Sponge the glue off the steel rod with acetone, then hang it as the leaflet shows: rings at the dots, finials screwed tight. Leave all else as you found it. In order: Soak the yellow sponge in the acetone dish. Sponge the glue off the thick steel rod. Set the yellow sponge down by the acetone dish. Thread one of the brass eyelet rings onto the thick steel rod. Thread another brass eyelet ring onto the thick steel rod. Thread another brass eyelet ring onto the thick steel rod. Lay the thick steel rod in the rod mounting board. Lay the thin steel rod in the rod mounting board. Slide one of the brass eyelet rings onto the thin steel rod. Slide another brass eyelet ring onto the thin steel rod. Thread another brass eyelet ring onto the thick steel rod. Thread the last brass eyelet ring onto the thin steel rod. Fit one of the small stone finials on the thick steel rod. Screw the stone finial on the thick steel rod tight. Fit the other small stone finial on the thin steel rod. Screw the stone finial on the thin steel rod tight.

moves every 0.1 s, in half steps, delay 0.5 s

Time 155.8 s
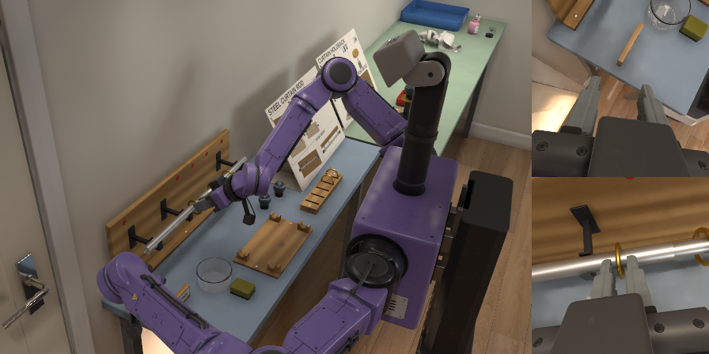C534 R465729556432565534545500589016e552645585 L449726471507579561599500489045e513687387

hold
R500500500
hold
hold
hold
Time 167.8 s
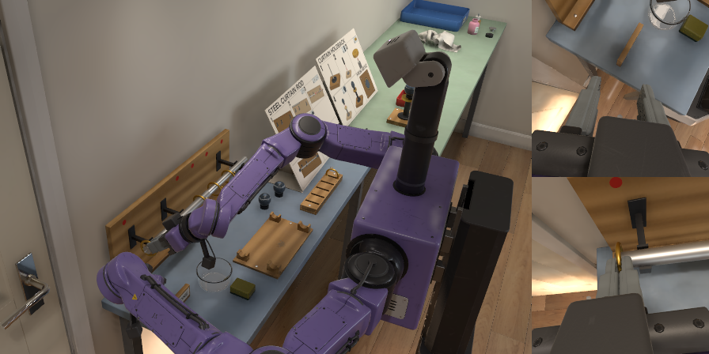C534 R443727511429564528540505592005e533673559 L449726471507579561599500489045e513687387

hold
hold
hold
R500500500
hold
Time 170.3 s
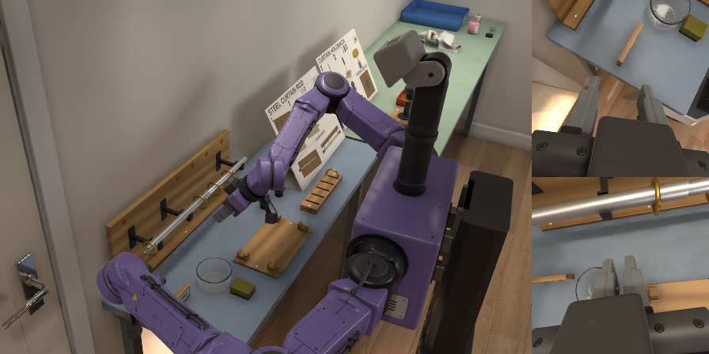C534 R482726544443579522541504591012e551662601 L449726471507579561599500489045e513687387

R612520638490502476500e678566550
R613520636491502474500e679570531
R613520636491502474500
R613522636491502474500
R613522636491502474512
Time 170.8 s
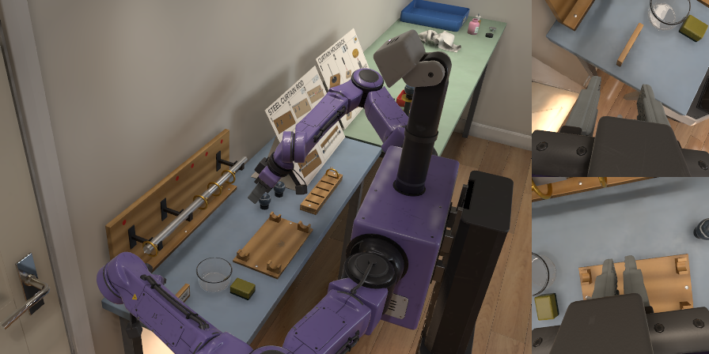C534 R504730572457589517542503591012e579668624 L449726471507579561599500489045e513687387

R613522636491502474500
R613520636492502476500
R615520638492502476500
R615520638492502476500
R616520636491500474500
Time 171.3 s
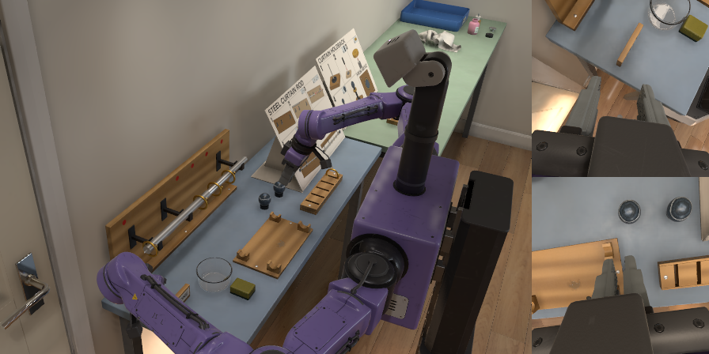C534 R526734599471595511543503590013e614682630 L449726471507579561599500489045e513687387

R614522635490500476500
R604530621491500477500
R589542601493502481500
R559548566
R531548536
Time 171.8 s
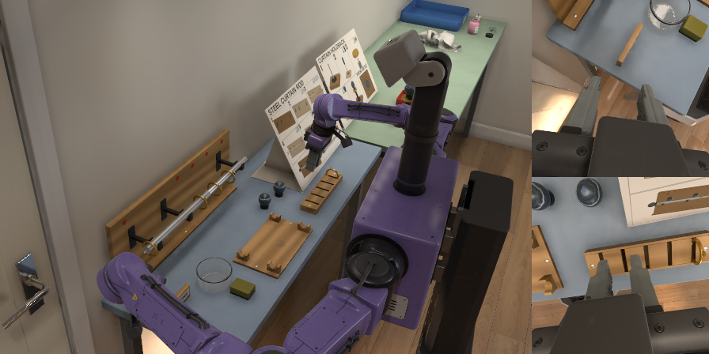C534 R549738627487599505544501590024e637695623 L449726471507579561599500489045e513687387

R513534513
R504518505501500498500
hold
hold
hold
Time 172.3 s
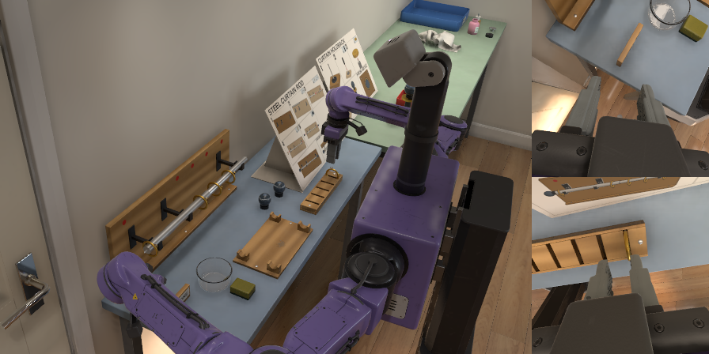C534 R566745647499600499545501589024e644699618 L449726471507579561599500489045e513687387

R500516500
R501530498
R501542498
R501542498
R500532500
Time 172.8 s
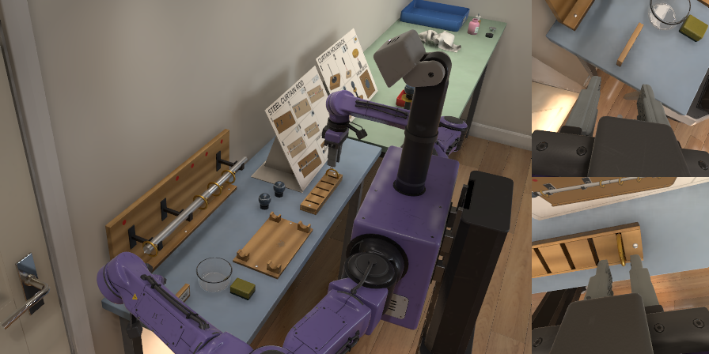C534 R567748648500600500545500589024e645699618 L449726471507579561599500489045e513687387

hold
hold
hold
hold
R500500500500500500476
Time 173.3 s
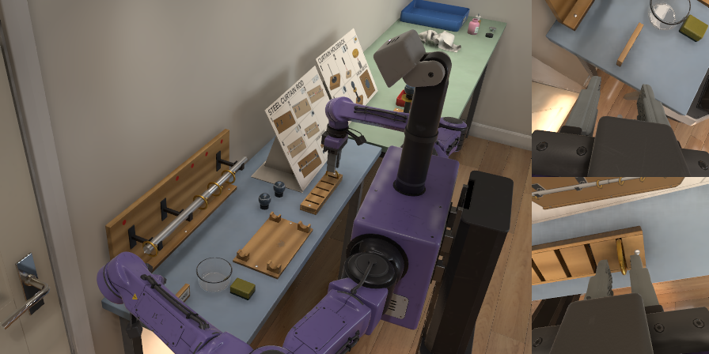C534 R567754648500600500545500589024e645700617 L449726471507579561599500489045e513687387

hold
hold
hold
hold
hold
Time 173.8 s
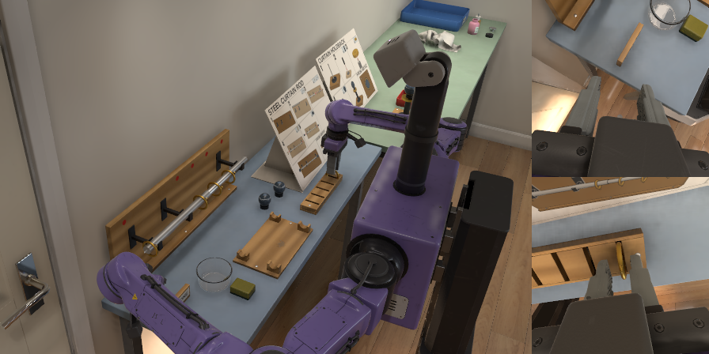C534 R567756648500600500545500589022e645700617 L449726471507579561599500489045e513687387

R500486500
R498470499
R493446493501500503500
R482428481503500507500
R457430457509500516500
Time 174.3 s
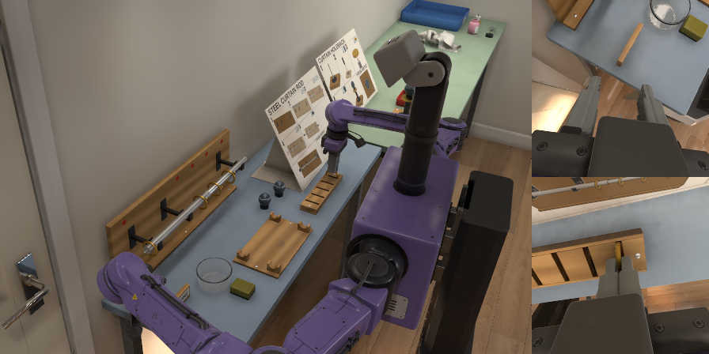C534 R567756648500600500545500589005e645700617 L449726471507579561599500489045e513687387

R432442433513500523500
R413456415516500530500
R403464408515500534500
R399466403517498536500
R397468402516498537500
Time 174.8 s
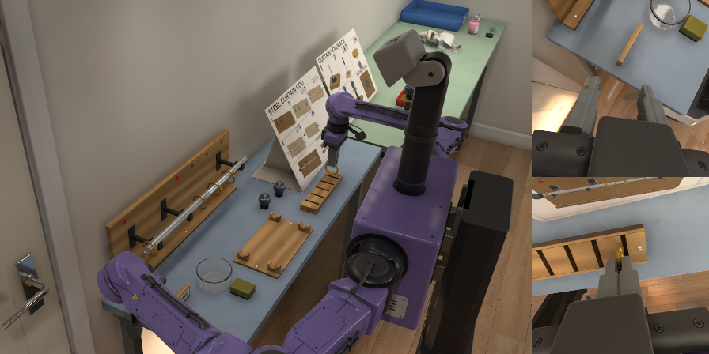C534 R565747647498600501545500589005e645699618 L449726471507579561599500489045e513687387

R397466402518498538500
R394466407518500541500
R384464429522500546500
R370460456525500553500
R363460492529498558500
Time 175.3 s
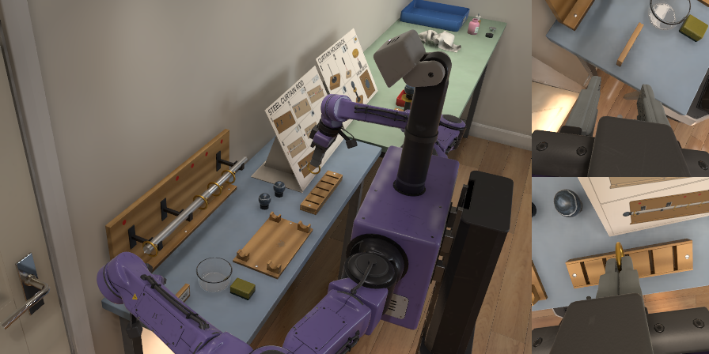C534 R548739630478597512545499589005e643699619 L449726471507579561599500489045e513687387

R363462521529498558500
R373472538522498546500
R391482544513498531500
R416490540
R439496529
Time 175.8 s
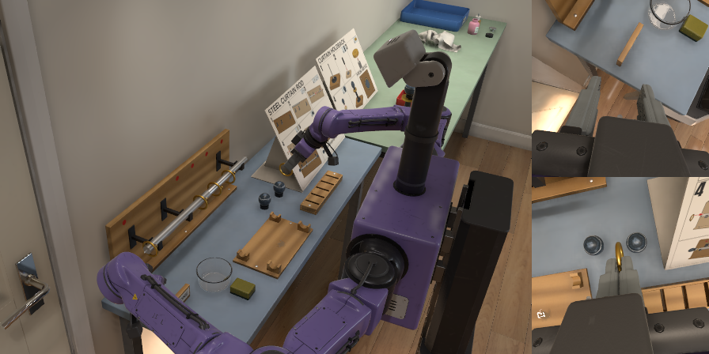C534 R525732615451583526546499589005e633693625 L449726471507579561599500489045e513687387

R466498518
R484500509502500501500
hold
hold
hold
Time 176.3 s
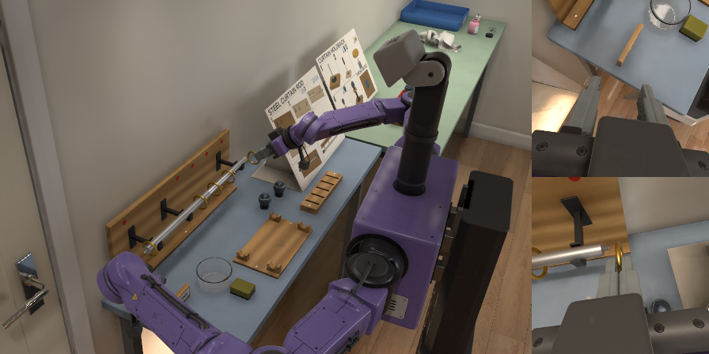C534 R503727621433566534545500589005e620685629 L449726471507579561599500489045e513687387

R494500494
R491500484
R485500473
R482500466
R481500463
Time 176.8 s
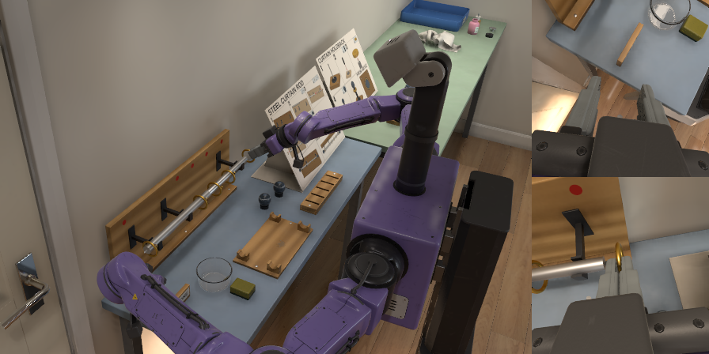C534 R499727623432564534545500589005e616683630 L449726471507579561599500489045e513687387

R484502467
R490508476
R496512488
R501512496
R500508500500500500510
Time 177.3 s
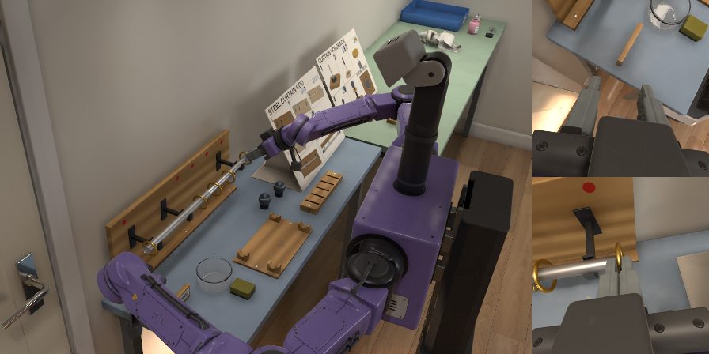C534 R496727619432565534545500589005e612682630 L449726471507579561599500489045e513687387

R501502503500500500507
R500500500
hold
R500500500
hold
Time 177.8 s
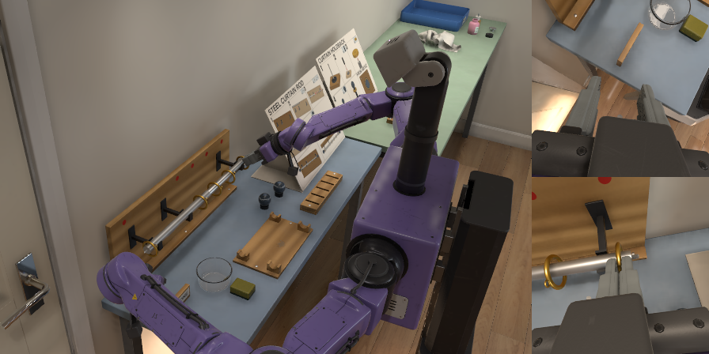C534 R495729615432565534545500589005e608680631 L449726471507579561599500489045e513687387

hold
hold
hold
hold
R501498498
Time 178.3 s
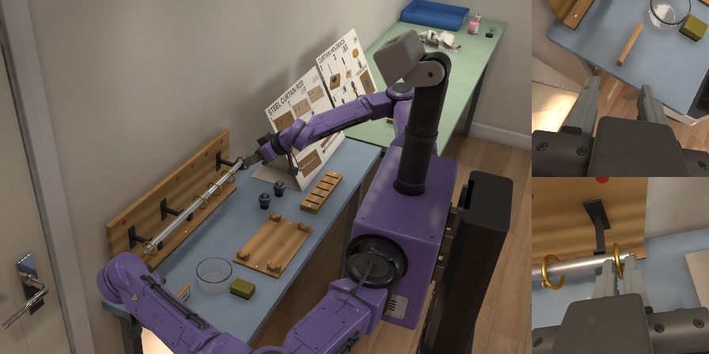C534 R495729616432565534545500589012e608680631 L449726471507579561599500489045e513687387

R511490495
R522480488498500499540
R543474479496496488540
R561478471490490472540
R566506470482480447511
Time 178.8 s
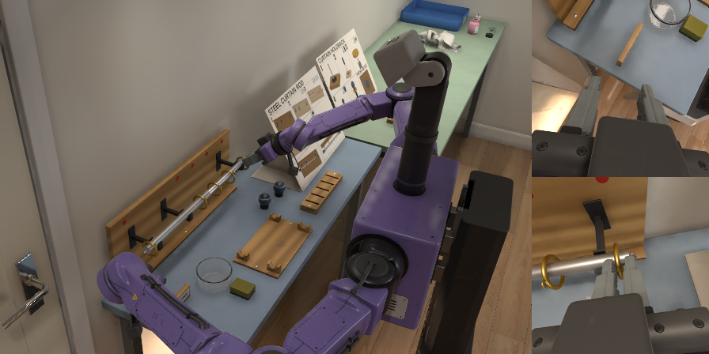C534 R495729616432565534545500589012e608680631 L449726471507579561599500489045e513687387

R561536474474472427500
R553562478469466414500
R548576479469466414500
R532592485475474433500e428480500
R518600491483484457500
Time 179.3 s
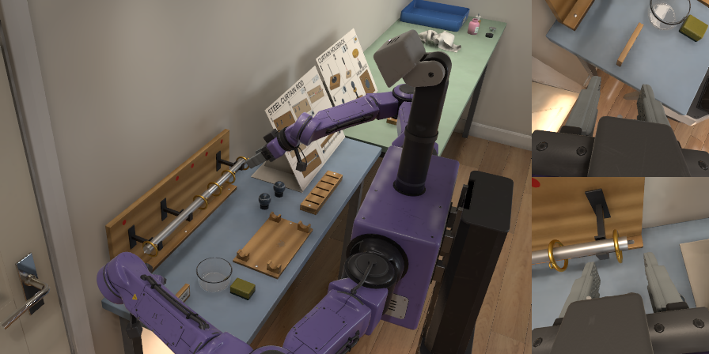C534 R502725612436571531542499591056e613681630 L449726471507579561599500489045e513687387

R505592496
R500572500
R499542502
hold
R498506499
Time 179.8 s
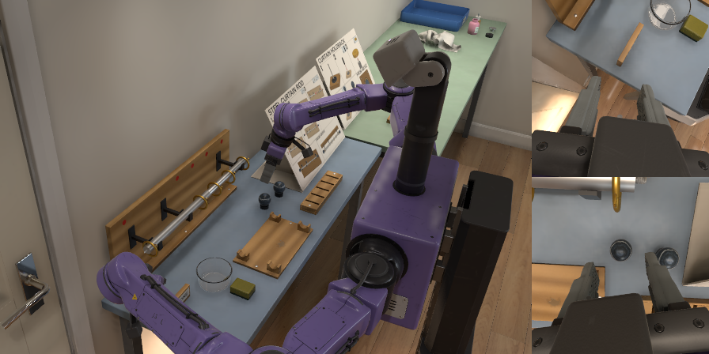C534 R512739609478597506522499597056e605676630 L449726471507579561599500489045e513687387

hold
hold
hold
R497512501
R496528502
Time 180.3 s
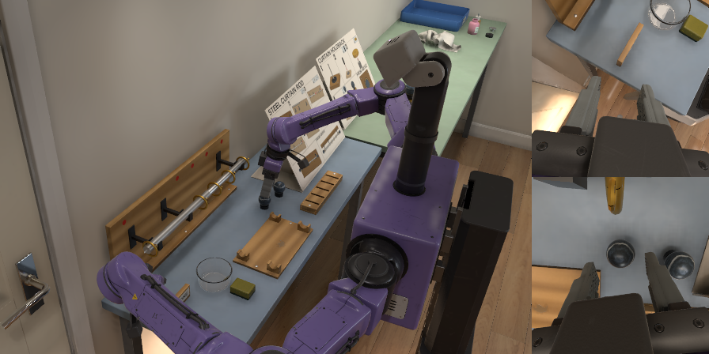C534 R512750608483598503521500598056e599677630 L449726471507579561599500489045e513687387

R493542503
R491550503
R491548503
R493542503
R496528502
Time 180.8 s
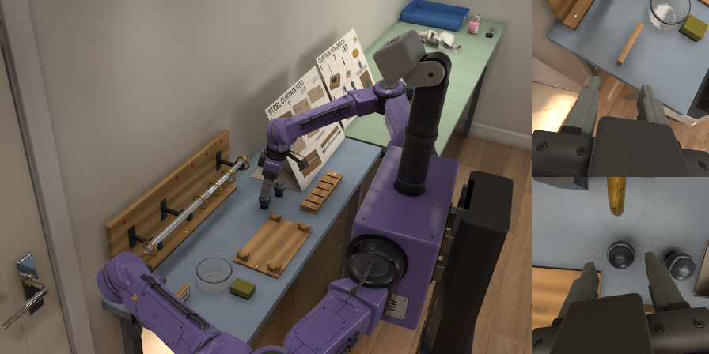C534 R511751608483598503521500598056e599677630 L449726471507579561599500489045e513687387

hold
hold
hold
hold
R500500500500500500460
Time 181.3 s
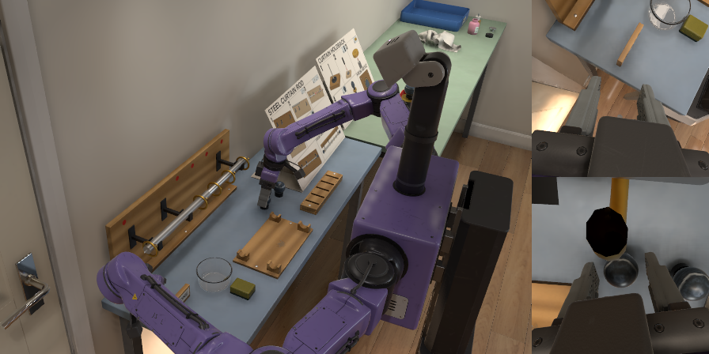C534 R510761609483599503521500598056e595678630 L449726471507579561599500489045e513687387

R500500500500500500460
R500500500500500500460
R500498500500500500490
R500498500500500500490
R500498500500500500490
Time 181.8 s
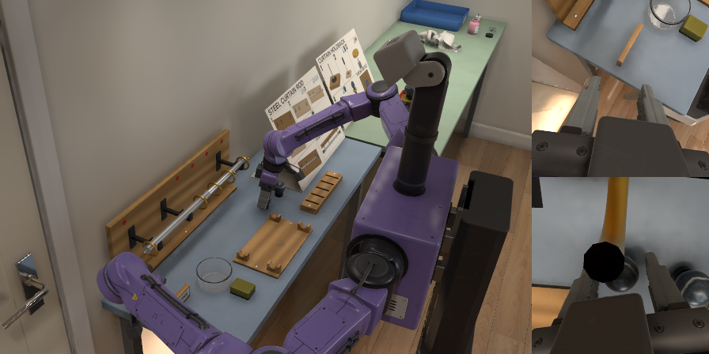C534 R510762609483598503521500598056e595679630 L449726471507579561599500489045e513687387

hold
hold
hold
hold
R501486498 L507500507497508505500
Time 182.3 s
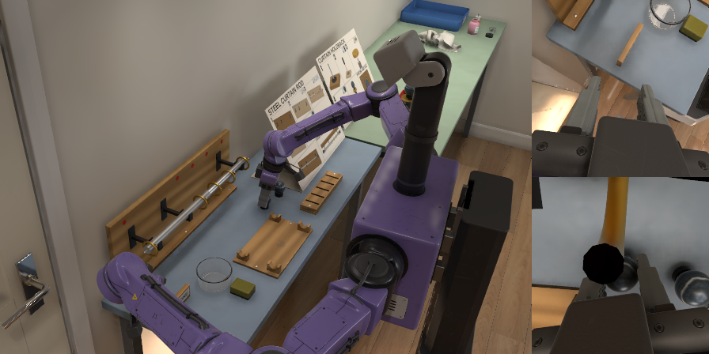C534 R510762609483598503521500598038e595679630 L449726471507579561599500489045e513687387

R505470496 L517500518491520510500
R511442495500498500500e523492501 L534500540478538522500
R512420486496494502500e537494503 L549498557470554530500
R502408458481480511500 L560496569462568539500
R492412422465464520500 L565496575458574544500
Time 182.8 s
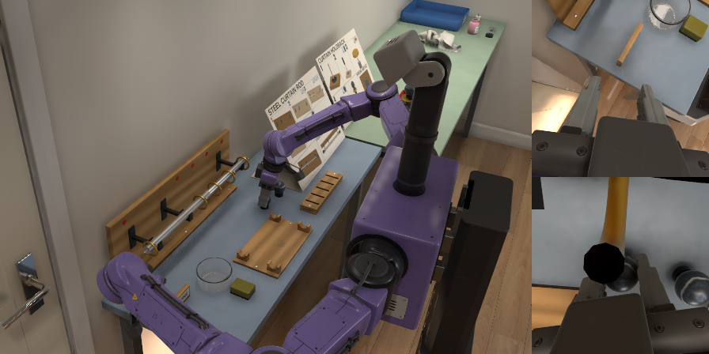C534 R510762609483598503521500598038e595679630 L449726471507579561599500489045e513687387

R479418392451450530500 L565496580459578547500
R472422373442440536500 L563496581460578548500
R464424367437436540500 L561494585464578550500
R461426368434436540500 L561492585464578553500e450478577
R457428374434438540500 L562490587468578555500e453478584
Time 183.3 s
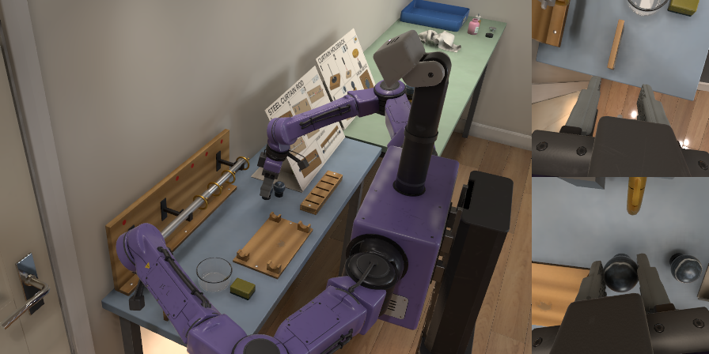C534 R511749605480598497515506599038e600678630 L457726480508590543590512457045e508685392

R457432384438442538500 L560488591470580555500e456480591
R464444406450452531500 L560488593472580556500e460476599
R475460433464466524500 L562488595473580554500e465476602
R485476461478480514500 L563488596473578554500e471476608
L562486597473578554500e477478613
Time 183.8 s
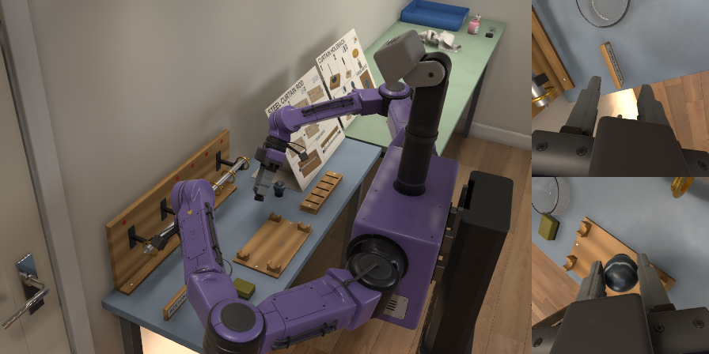C534 R505734580470581450470542586038e602679631 L470725497491598517547519414045e497680405

L563486600475580555500e485482615
L563484603476580556511e490490611
L567484605481582557500e494500602
L568484606485582555500e500510597
L572484608488584554500e501522585
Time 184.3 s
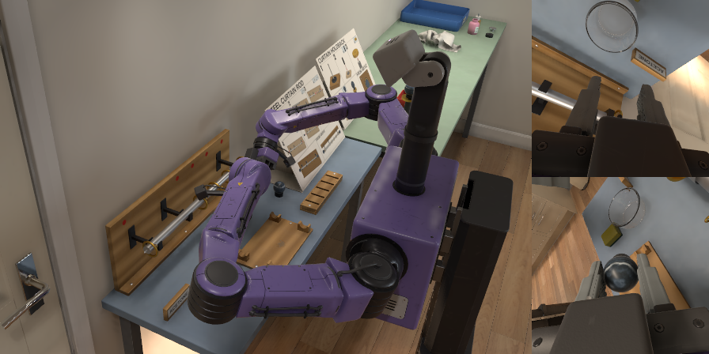C534 R499725565475558422441555559038e593682630 L482722516461591510488506401045e489675425

L572484608490584554500e503528574
L573484607493584550500e503530560
L566488602495578547500e504530548
L543498582497558534500e504526534
L514508558498534521500e503522521
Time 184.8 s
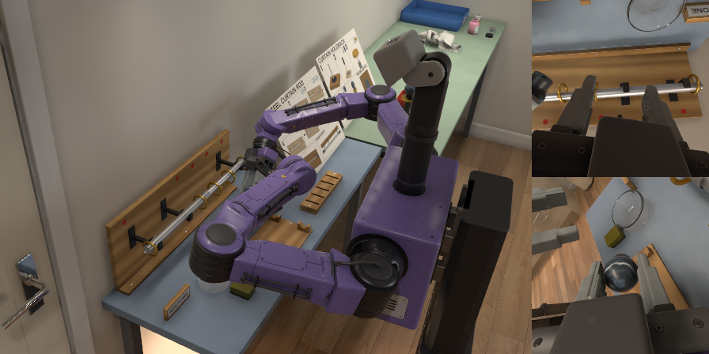C534 R499724564475557421440555558038e593682630 L494719537438574527440477424056e487673447

L498510532500516507500
hold
hold
L498500499
hold
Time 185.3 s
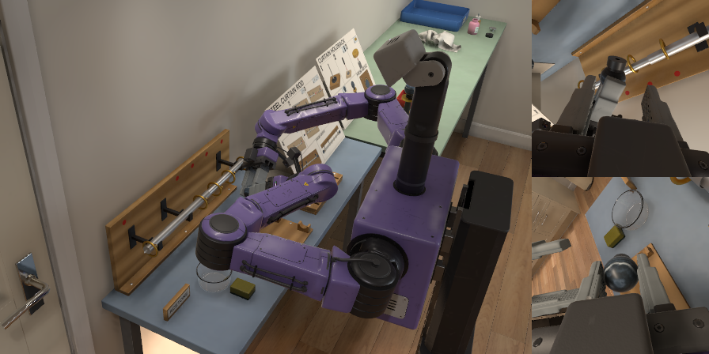C534 R499724564475557421440555558038e593682630 L507717557438556556422451463056e488678461

hold
L493506507
L486512514
L477520523
L471526529e500520507
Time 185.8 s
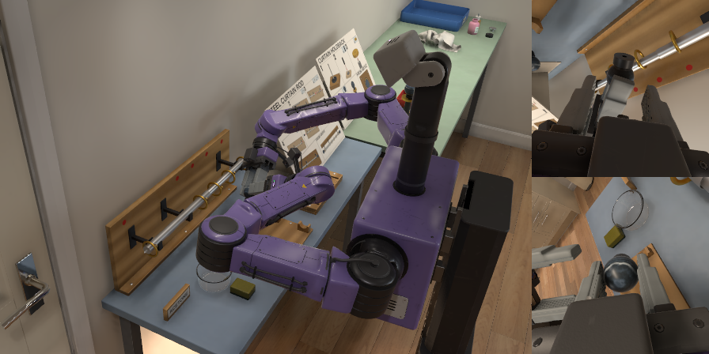C534 R499724564475557421440555558038e593683630 L506718560440555559421449466056e488680462

L467528531e502520511
L467530531e500522507
L471526529e502520511
Re502508501 L477522523
L486514514500500500500
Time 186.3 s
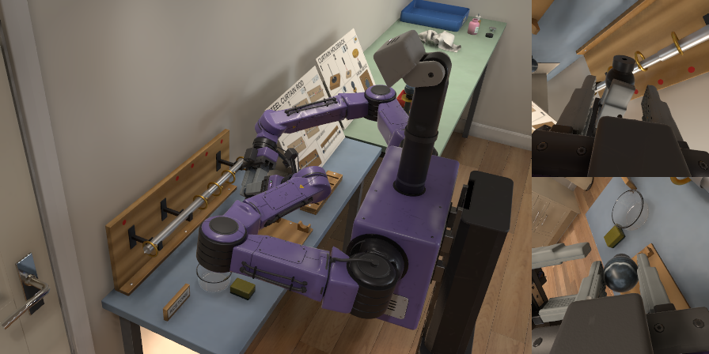C534 R499724564475557421440555558038e593683630 L504720562440555558421449466056e488681462

hold
hold
hold
L498500499500500500460
L498500499500500500460
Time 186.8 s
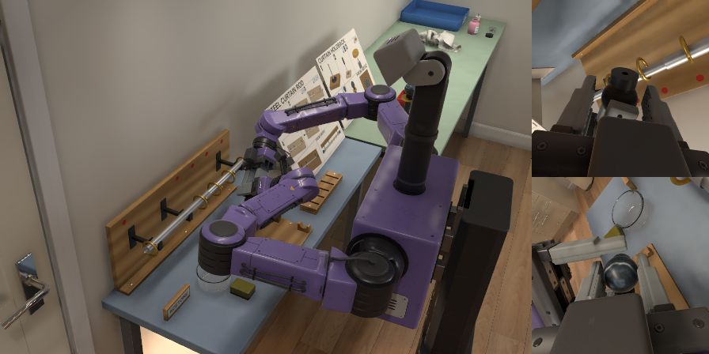C534 R499724564476557421440555558038e593682630 L498726568440555558421449466056e488685464

L500500500500500500460
L500500500500500500490
L500500500500500500490
L500500500500500500490
hold
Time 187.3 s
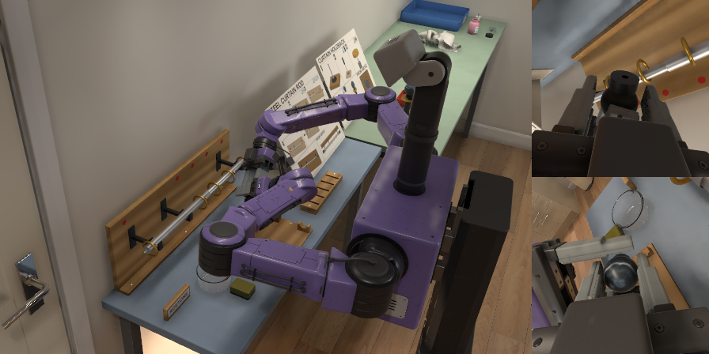C534 R499724564475557421440555558038e593684630 L497726568440555558421449466040e488686464

hold
hold
hold
R500500500500500500517
hold
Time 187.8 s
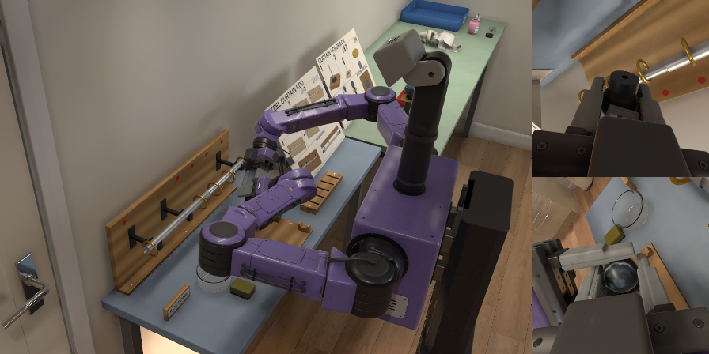C534 R499724564475557421440555558038e593684630 L497726568440555558421449466039e488686464

hold
hold
hold
hold
hold
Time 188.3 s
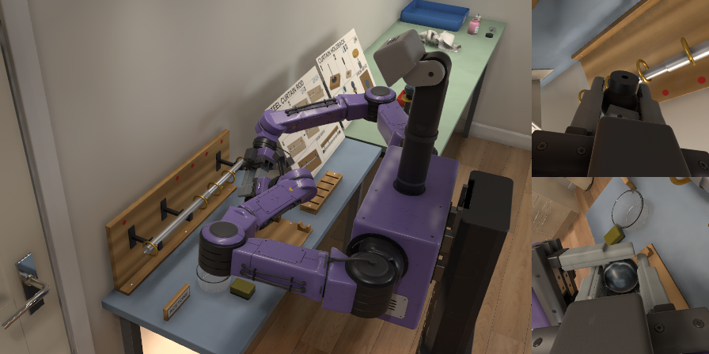C534 R499724564475557421440555558038e593684630 L497726568440555558421449466039e488686464

hold
hold
hold
R504496505
R507488514
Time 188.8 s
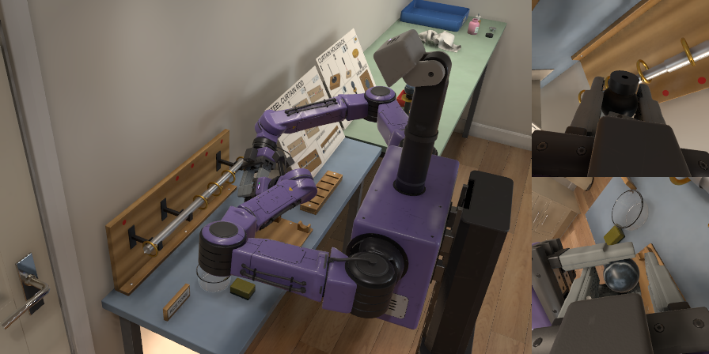C534 R499724564475557421440555558055e593684630 L497726568440555558421450466039e488686464

R512476532
R516462552
R519456561 L497498493502496497500
R516460554 L491496484507488493500
R513472538 L482492466516472484500
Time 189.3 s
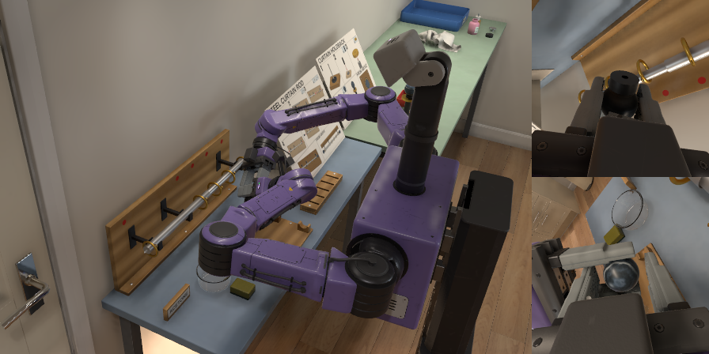C534 R499724565475557421440555558055e593684630 L497726568440555558421450466039e488686464

L469490443526454472500
L458486423537440462500e489518449
L449484410542428456500e489520444
L448486405543424454500e491520441
L448486405544422452500e494514441
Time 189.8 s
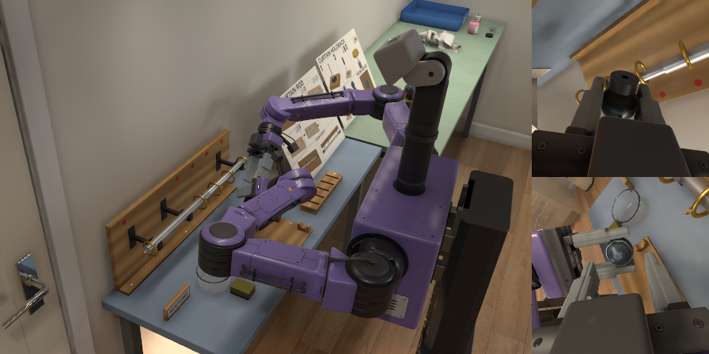C534 R502717575475557421440555559055e598682631 L496726567439555557421452462039e488686464

L446486408546420454500e495506439
L444488412546420454500e496502435
R497502493504498501500 L442488415544420452500e500498440
R492502483512496503500 L441488419544422452500e502496439
R481504461527492506500 L439486425544420452500e502490439
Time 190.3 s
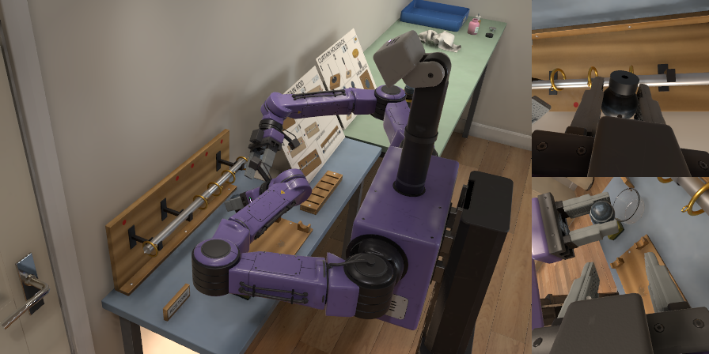C534 R503716576475557422440555558055e599682631 L489724553434559546434483427039e486689454

R468510433547486510500 L437490429546420454500e505494438
R450512406566482513500 L436490433547422452500e507494442
R432512389583478517500 L434490436547422452500e510496439
R412510388591476518486 L432490440547422452500e510494442
R394508392593474519500 L433488443544422452500e510494449
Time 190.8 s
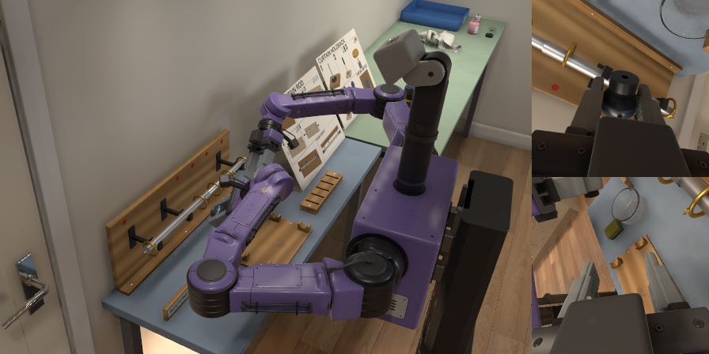C534 R502716575476559423439552559055e599682631 L477721534435570528489528405039e485690441

R378506406593474519500 L429488445541430457500e511496455
R364504418589476519500 L420486446532444466500e512502457
R361502431581478519500 L421488452523462477500e510502468
R370504442573480518500 L431488463e507506478
R391512458556484514500 L454492476
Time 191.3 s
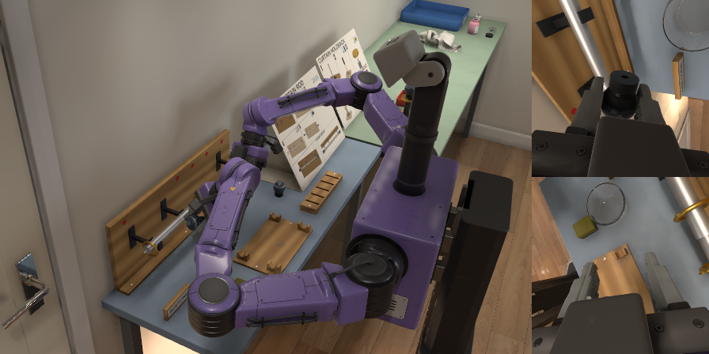C534 R490719556478587456427515566042e578670624 L464720521448583520551549430039e487689429

R421528478538490511500 L476494489
R446544495
R464558507
R473558511
R481554511502500501500
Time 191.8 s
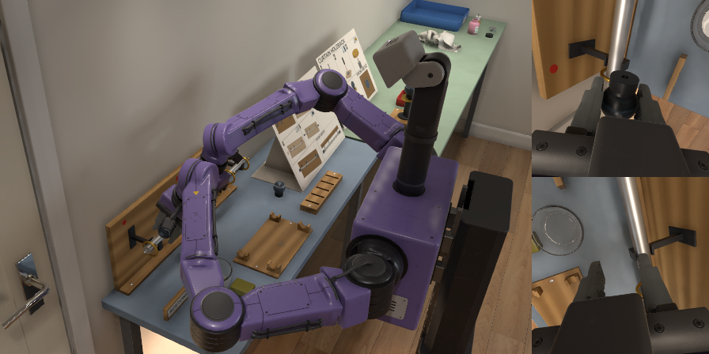C534 R466720542472596502418475551041e548657592 L450718512458588521578547459039e489689421

R486538507
R492522504
R498510503499500502460
R499502502499500502460
R502500501500500500463
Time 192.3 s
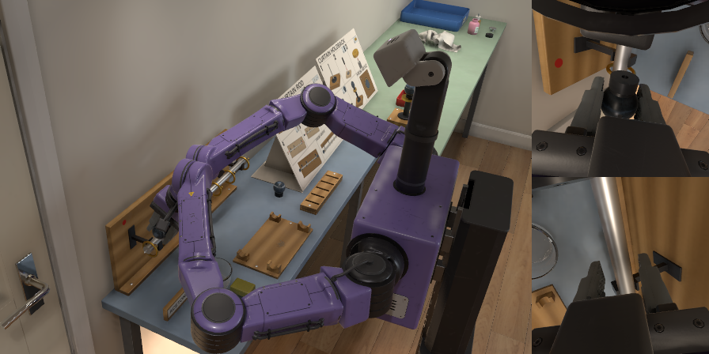C534 R454729540467593516417463542041e539661578 L447717511458588521579547460039e489689420

hold
hold
R500502500e499510504
R500504500e499508502
Re499508502
